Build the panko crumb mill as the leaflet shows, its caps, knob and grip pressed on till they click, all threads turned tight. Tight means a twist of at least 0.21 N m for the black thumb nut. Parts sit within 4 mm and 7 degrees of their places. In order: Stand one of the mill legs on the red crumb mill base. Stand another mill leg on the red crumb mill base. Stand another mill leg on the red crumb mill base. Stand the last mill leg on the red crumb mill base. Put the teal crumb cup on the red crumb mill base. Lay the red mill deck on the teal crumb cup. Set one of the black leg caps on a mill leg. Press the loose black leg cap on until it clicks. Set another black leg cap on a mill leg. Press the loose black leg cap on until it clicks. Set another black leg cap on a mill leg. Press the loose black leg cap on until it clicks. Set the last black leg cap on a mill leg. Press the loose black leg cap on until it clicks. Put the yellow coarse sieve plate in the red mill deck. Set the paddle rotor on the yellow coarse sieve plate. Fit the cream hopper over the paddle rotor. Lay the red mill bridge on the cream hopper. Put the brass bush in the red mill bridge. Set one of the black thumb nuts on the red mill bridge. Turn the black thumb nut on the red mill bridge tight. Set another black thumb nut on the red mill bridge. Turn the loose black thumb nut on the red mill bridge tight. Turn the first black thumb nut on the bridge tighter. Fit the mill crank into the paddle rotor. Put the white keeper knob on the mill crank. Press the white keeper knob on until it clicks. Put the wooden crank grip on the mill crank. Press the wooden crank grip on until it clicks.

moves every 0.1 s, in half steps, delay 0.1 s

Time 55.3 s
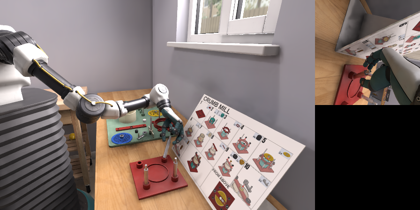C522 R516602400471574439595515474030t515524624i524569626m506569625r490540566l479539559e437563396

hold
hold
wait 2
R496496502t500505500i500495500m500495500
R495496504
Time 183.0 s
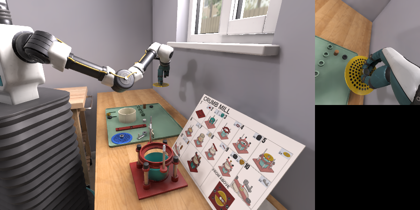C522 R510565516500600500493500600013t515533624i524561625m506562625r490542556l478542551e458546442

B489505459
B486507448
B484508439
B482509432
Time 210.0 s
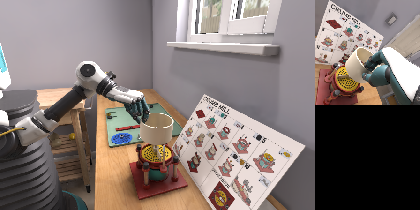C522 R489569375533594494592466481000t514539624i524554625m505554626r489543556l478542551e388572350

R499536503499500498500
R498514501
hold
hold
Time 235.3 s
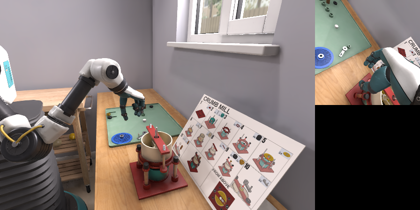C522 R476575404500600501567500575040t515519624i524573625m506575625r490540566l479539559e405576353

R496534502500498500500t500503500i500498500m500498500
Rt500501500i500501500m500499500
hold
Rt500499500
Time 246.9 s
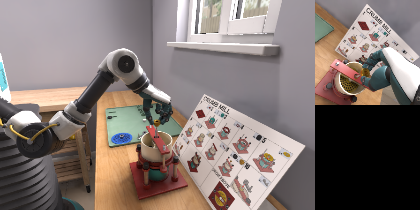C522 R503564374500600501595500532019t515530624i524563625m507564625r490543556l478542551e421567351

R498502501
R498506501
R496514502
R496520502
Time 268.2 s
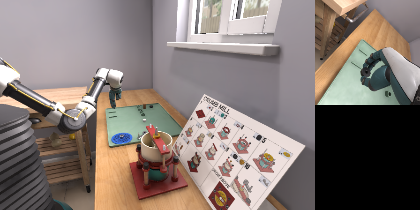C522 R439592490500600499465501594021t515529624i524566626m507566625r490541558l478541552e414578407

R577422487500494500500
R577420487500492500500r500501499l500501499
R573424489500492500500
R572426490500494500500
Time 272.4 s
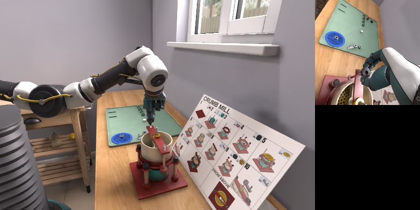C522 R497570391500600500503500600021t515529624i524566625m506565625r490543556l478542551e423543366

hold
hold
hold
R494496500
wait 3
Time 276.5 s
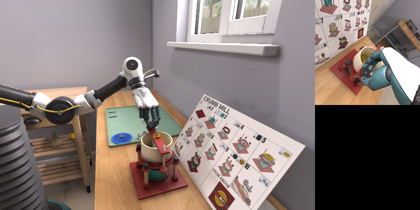C522 R496575391500600500545500411021t514529624i524565625m506565625r490543556l478542551e414556395

hold
hold
hold
hold
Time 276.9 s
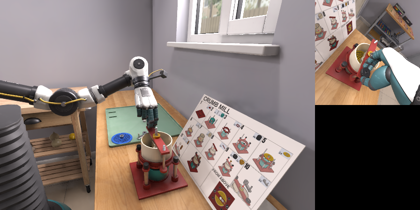C522 R496575391500600500534500406021t515529625i523565625m506565625r490543556l478542551e415554395

hold
R497498499
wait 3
R498496501t501505499i500497500m500499500
R498494501500496500500t499500500i500500501m500500501
R497494499500488500500t500498500i500502500m500502500
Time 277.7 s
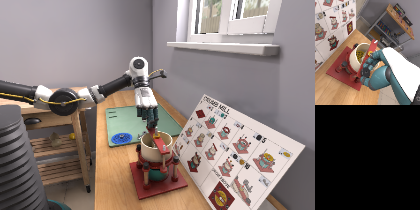C522 R496575391500600500534500406022t515528625i524565626m506565625r490543556l478542551e415554395

R497494499500476500500t500496500i500504500m500504500
R497496499500448500500t500496499i500504499m500505499
R496496500500420500500t500497500m500503500
R496496500499402498500r500498503l501498502
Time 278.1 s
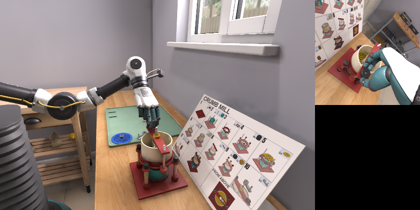C522 R497575391499600500558501418030t515524624i524569625m506569625r490543556l478542551e412563390

R496494500499396498500r500497504l500499503
R496496502500392500500m500501500r500498507l501498506
R498496501500392500500l500499504
R498496501502394499500r500499503
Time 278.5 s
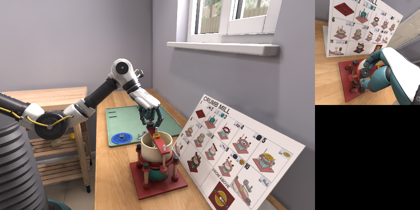C522 R496575391500600499598500479032t515523625i524570625m506570625r490540561l478540555e410572372

R496496502503392501500r500500502l500500502
R496494502503394501500r500500502
R498494501503394501500r500500502
R497496499503394501500r500500502l501500501
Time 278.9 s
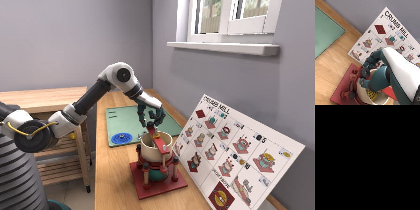C522 R496575391500600499585501552032t515523625i524570625m506571625r490540564l478540558e412566355

R497494499503396501500l501500501
R497494499502408499500
R498494501502422499500l500499501
R496496502502448499500
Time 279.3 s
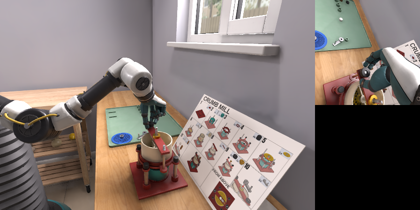C522 R497575391500600500533500595032t515523625i524570625m506571625r490540566l479540559e419554359

R494494502500476500500
hold
R496496500500500500500
hold
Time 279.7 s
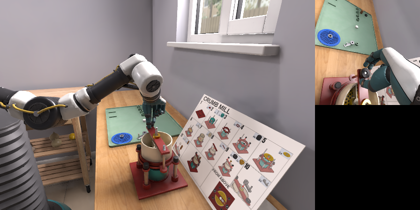C522 R496575391500600500516500599032t515523625i524570625m506571625r490540566l478539559e420551362

R497496499
hold
Rt500507499i500496500m500496500
hold
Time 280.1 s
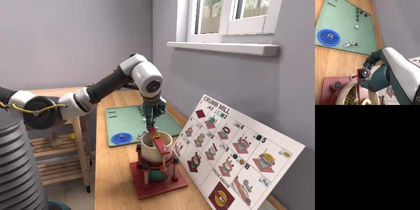C522 R497575391500600500516500599031t515524625i524569625m506570625r490540566l478539559e420551362

R496496500499504498500i500496500m500496500
R496496502499506498500t501502500i499500500m500499500
R496496502500514500500t502519494i499492498m500492497r500500498l501501498
R496496500500534500500t504531487i498485495m499486494r500500497
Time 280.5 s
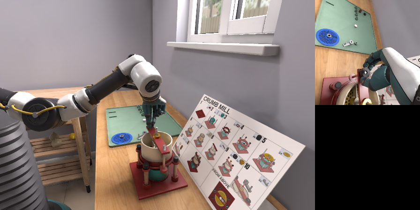C522 R497575391500600500521500598023t515529624i523567625m506566625r490540566l479539559e420552361

R496498500500556500500t504531487m499486494l501501497
R496496500500576500500t504527489i498485495r500500497
R496496502500592500500t504525491r500500497l500500498
R497496503500600500500t504524492i498486496m500488496l500500498
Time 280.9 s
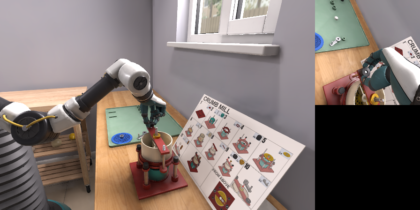C522 R497575391500600499566500575019t514531623i524566625m505565624r490540562l479540556e414563353

R497496503500602500500t504524491r500500497l500500498
R496496502500602500500m500489496l500501498
R496498502500602500500t504523492i498488497m500490496r500501497l500501498
R498498501500604500500t503518494i498491497m500492497r500501497l500501498
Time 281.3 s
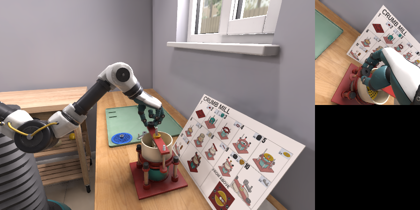C522 R497575391500600500599500513019t514531624i524565625m506565625r490540559l478541553e410571364

R498496501498604501500t503515495i498492497m500493497l500501498
R496498502498604501500t502513496i498493498m500495498r500501498l500501498
R496498502498602501500i498492498
R496496500499602503500t503516495i498490498m500494498r500501499
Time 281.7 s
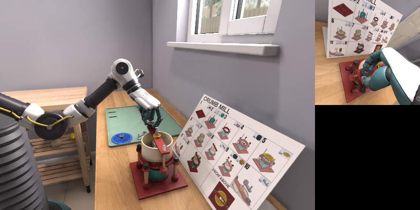C522 R497575391501600501583500444020t514530624i524566625m506565625r490542556l478542551e410568383

R496496500499598503500t503520494i498489497m500492497r500502499
R496496502498586501500t503516495i498491497m500494497
R496496500498566501500t502513497i499492498m501495499
R496496500500538500500i499493498m501496499
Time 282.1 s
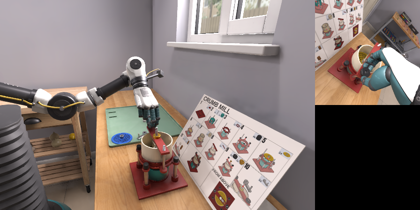C522 R497575391500600500536500407020t514530624i524566625m506565624r490543556l478542551e414555395

hold
Rt503513496
Rt503512496
Rt503510497i499494498m500496498
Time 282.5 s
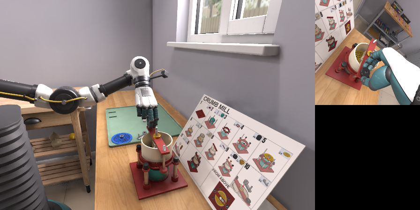C522 R497575391500600500530500405021t514530624i524566625m507565625r490543556l478542551e415553396

R496496500500496500500t501505499i499497499m500498499
R496496500500488500500t499500500i500501500m500501500
R497496499500464500500t499498500i500503500m500503500
R497496499500434500500t500496500i500505500m500505500
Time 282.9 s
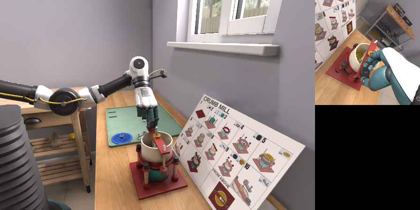C522 R497575391500600500540500409024t514528624i524567625m507566625r490543556l478542551e414556394

R497498499500412500500
R497496499500400500500t500498500i500501500m500502500
R498496501500394500500t500498500r500499501l500500501
R496494502499390498500r500498504l500498504
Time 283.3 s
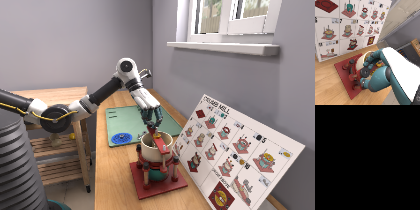C522 R497575391499600500589501454030t514525624i524570625m507570625r490543556l478542551e410569381

R496496502502390499500l500499503
R496496502502390499500t501499500r500498506l501498505
R496496502502390499500t501500500i500501500r500500504l500500503
R496496500503390501500r500500503l500500503
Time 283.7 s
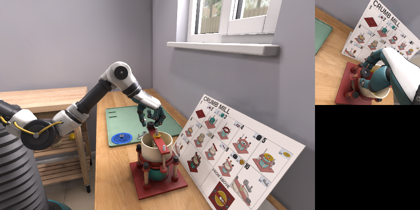C522 R497575391500600499595500531032t515523624i524570625m507570625r490541562l478540556e411570360

R497494499501392502500r500500502l500500502
R498494501503394501500r500500502
R498494501503402501500
R497494499502414499500r500500502l501500501
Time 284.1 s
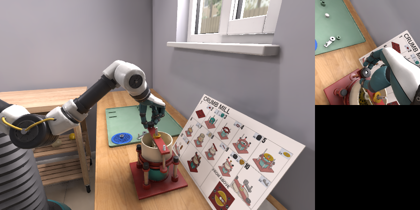C522 R496575391500600499550501587032t515523624i524571625m507570625r490541564l478540558e416559355

R498494501502430499500
R496496502502460499500
Rl500499501
hold
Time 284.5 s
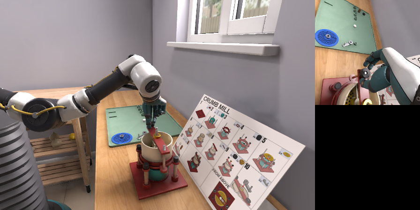C522 R497575392500600500519500598032t515523624i524571625m507570625r490541566l479540559e420552361

hold
hold
Rt500504500i500496500m500496500
R496496500498502501500
R496496500500506500500t500504500
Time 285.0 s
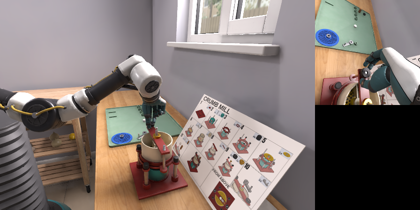C522 R497575391500600500519500598028t515525624i524569625m507568625r490541566l479539560e420552361

R496494500500512500500t500504500i500496500m500497500
R496496500500528500500t501514496i499494499m499494498r500500499l500500499
R497496499500550500500t504532487i498485495m499485494r500500497l501500498
R496496500499572498500t506544477i497479492m499478489l501500497
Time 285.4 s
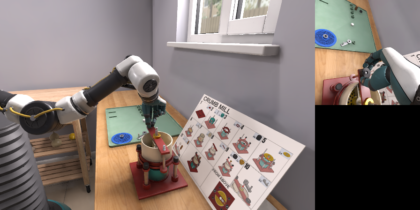C522 R497575391500600500533500594021t515529624i524564625m506566625r490541565l478539559e417557357

R496496500499590498500t505537481i497482493m499480490r500500497
R496496502500596500500t504535484m498479491r499500497l501501497
R497496503500600500500t504530487i497486495m497483493
R499496503500600500500t503524491i498489497m499486495r500500497l500500498
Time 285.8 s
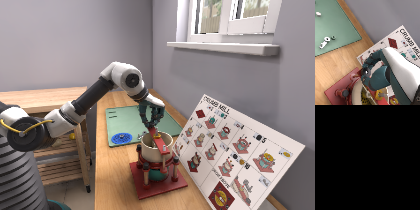C522 R496575391500600500582500557018t515531623i524563624m505566625r490541561l479539556e411567356

R498496501500600500500t502519494i499492498m501489496r500501497l500500498
R497496499500600500500t501513496i498494498m501491497l500500498
R496496500498600501500t501509498i499496499m500493498r500501497l500501498
R496496500498600501500t501507498i499498499m500495498l500501498
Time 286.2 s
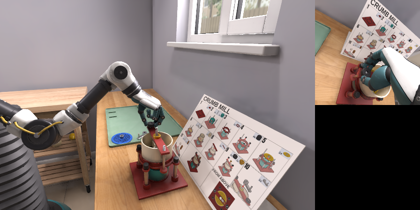C522 R497575391500600501599500490020t515530624i524564625m507566625r490541558l479540553e410572373

R496496500498600501500t501509498i499497499m500493498r500501498
R497498499498600501500t501512497i499496499l500501499
R497496499498598501500t501516495i499494498m499491496r499501499
R496496500498588501500t501518494i499493498m499490496l500501499
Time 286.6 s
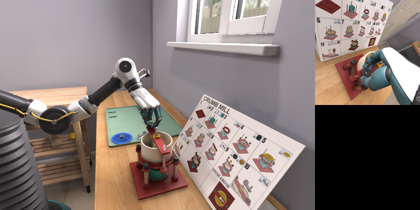C522 R497575391500600500569501427020t515529624i523564625m507566625r490542556l478541551e412563390

R496496500500570500500m499489496
R496496500499542498500t501519494i499492498r500501500
Rm500489496
hold
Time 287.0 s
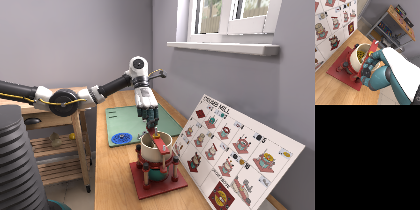C522 R497575391500600500533500406019t515530624i524563625m506565625r490543556l478542551e415554396

R497496499500500500500
Rt501517495i499493498
Rt501516495i499494498m500490496
hold
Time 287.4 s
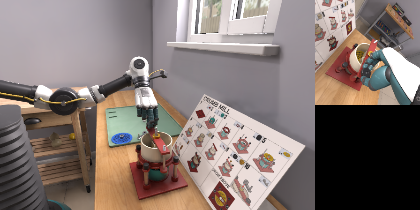C522 R497575391500600500532500405019t515530624i524563625m506565625r490543556l478542551e415554396

R496496500500496500500t500508498i499497499m500495498
R496496500500492500500t500501500i500500501m499500500
R496496500500470500500t500498500i500502500m500502500
R497496499500440500500t500496500i500504500m500504500
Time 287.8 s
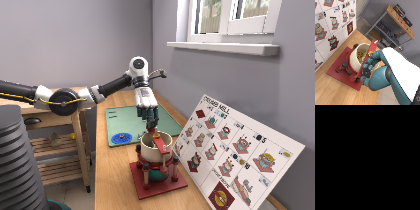C522 R497575391500600500537500407022t515528624i524564625m506566625r490543556l478542551e414557394

R497498499500416500500m500504500
R497496499500402500500
R496496500500394500500t499499500m500501500
R496494502502390499500t499499500i500502500r500500503l500499501
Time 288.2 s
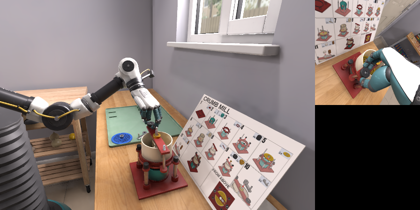C522 R497575391499600500584500445029t515525624i524568625m506570625r490543556l478542551e410569381

R496496502502390499500r500498506l501498505
R496496502500390500500t500499500r500498504l500499504
R496496502500388500500r500498506l501499506
R498494501503390501500i500501500
